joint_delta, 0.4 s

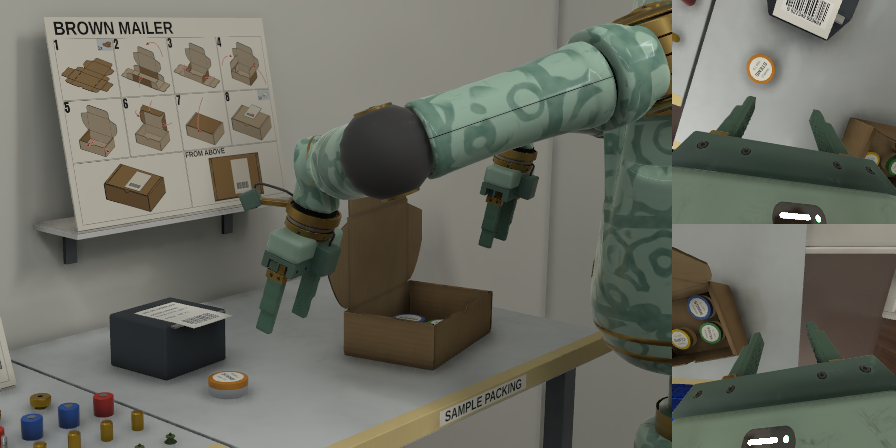R joints 45 64 -56 135 89 -109 102, 367 -268 929, 21 -2 -98, -7 -100 0, 60. L joints 74 46 -87 105 82 -85 83, 509 211 901, 30 -3 -95, -9 -100 0, 76. Torso joints 358. Base. Camera -103 1425 1280, 40 -90 -19, -91 -41 1

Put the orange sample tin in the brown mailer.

R500501500500500500500500 L511525506415524558372500 B500500500
